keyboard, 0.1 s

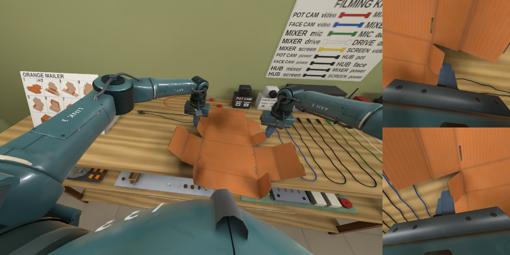R 360 443 408, 3 100 -1, -97 3 22, 0. L 24 443 484, -3 100 1, -98 -4 22, 0. Base. Head 12 44. Camera 509, 0 70 72, 100 0 0

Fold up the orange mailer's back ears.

R> a12 r4 w2 L> d12 r4 s3
